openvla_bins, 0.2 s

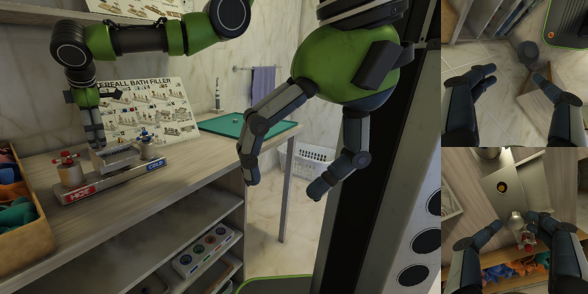R -335 -21 574, 5 94 33, 52 25 -82, 39, tips 0 -29 145, 12 27 146, -12 28 147. L 69 31 223, -35 88 33, 93 31 17, 60, tips 0 39 145, 12 -38 146, -12 -38 146. Base. Camera 314, -2 -93 -36

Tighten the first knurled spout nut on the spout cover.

128 128 128 128 128 128 76 128 130 128 128 126 128 128 126 128 128 128 128 128 128 128 122 128 128 128 128 128 128 128 128 128 128 128 128
